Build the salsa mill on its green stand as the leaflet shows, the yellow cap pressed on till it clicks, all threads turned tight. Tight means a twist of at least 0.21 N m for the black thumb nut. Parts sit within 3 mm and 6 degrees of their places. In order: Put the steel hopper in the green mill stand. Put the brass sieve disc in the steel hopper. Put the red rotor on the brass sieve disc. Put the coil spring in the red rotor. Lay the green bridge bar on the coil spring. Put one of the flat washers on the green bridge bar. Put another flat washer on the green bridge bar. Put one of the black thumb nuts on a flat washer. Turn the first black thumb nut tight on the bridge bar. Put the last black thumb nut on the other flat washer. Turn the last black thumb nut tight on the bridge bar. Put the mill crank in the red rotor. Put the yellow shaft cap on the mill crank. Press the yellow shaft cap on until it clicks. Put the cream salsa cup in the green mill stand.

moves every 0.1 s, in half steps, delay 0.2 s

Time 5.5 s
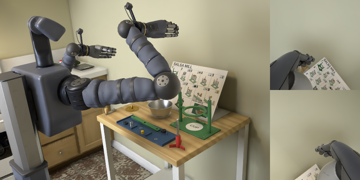C519 R527540557532538587594477476096t515488623i521606624m504606625r487607622l472604602e518574464 L460570629597519486489484402096t515512623i521394624m504394625r487393622l472396602e369617645

hold
R500496500 L500496500
R500488500e500488500 L500488500e500488500
R500478500e500476500 L500478500e498478499
R498468499e499466497 L498468499e498468499
R498458499e500460500 L498458499e502460501
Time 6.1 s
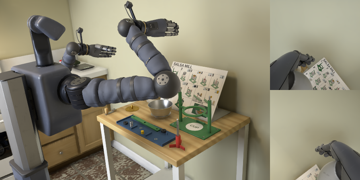C519 R527536558532538587594477476096t515488623i521606624m504606625r487607622l472604602e518571464 L460567629597519486489484402096t515512623i521394624m504394625r487393622l472396602e369615645

R498448499e501454506 L500448500e505452503
R500448500e501454506 L500448500e505450503
R502454501e501456503 L500454500e502456501
R500460500e500458500 L500460500e498460499
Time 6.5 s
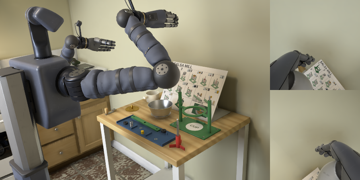C519 R527525557532538587594477476096t515488623i521606624m504606625r487607622l472604602e519562465 L460556629597519486489484402096t515512623i521394624m504394625r487393622l472396602e370604645

R498460499e499458497 L500460500e498460499
R498458499e500458500 L498458499e500458500
R500458500e500458500 L500458500e500458500
R500458500e500458500 L500458500e500458500
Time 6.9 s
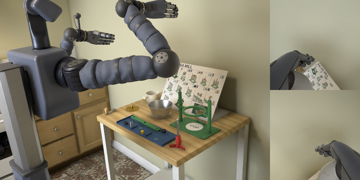C519 R527517557532538587594477476096t515488623i521606624m504606625r487607622l472604602e519553465 L460548629597519486489484402096t515512623i521394624m504394625r487393622l472396602e370595645

R500458500e500458500 L500458500e500458500
R500458500e500458500 L500458500e500458500
R500458500e500458500 L500458500e500458500
R500460500e500460500 L500460500e498460499
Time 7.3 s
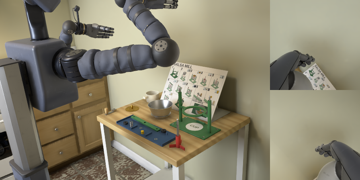C519 R527508557532538587594477476096t515488623i521606624m504606625r487607622l472604602e519543465 L460539629597519486489484402096t515512623i521394624m504394625r487393622l472396602e370586645

R500458500e500458500 L498458499e498458499
R500456500e500456500 L498456499e500456500
R498456499e500456500 L500456500e500458500
R498460499e499458497 L500460500e498460499
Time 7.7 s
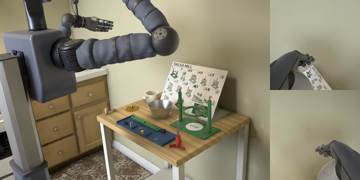C519 R527497557532538587594477476096t515488623i521606624m504606625r487607622l472604602e519534465 L460528629597519486489484402096t515512623i521394624m504394625r487393622l472396602e370576645

R499466502e499460494 L500468500e492464498
R500476500e499470494 L500478500e492474498
R500488500e499486497 L500488500e496486500
hold
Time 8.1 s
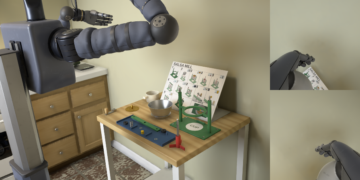C519 R527491557532538587594477476096t515488623i521606624m504606625r487607622l472604602e518526464 L460522629597519486489484402096t515512623i521394624m504394625r487393622l472396602e369569645

hold
B502500502
B511500511
L499498502 B526501526
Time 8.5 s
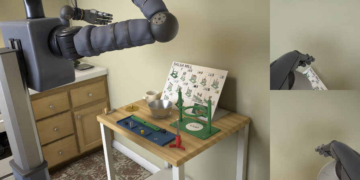C519 R527491558531538587594477476096t515488623i521606624m504606625r487607622l472604602e519525464 L460522629597519486489484402096t515512623i521394624m504394625r487393622l472396602e369568645

B539501539
R511506523 L508508521 B543502541
B537501535
R499500506 B522501521
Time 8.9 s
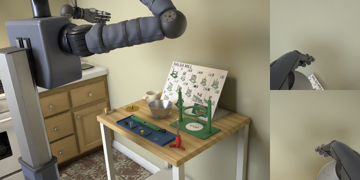C519 R532491582523538590596477485096t515488623i521606624m504606625r487607622l472604602e533525488 L458521646598519496499484401096t515512623i521394624m504394625r487393622l472396602e366568653

R487492480 L490492482
hold
hold
L482488468
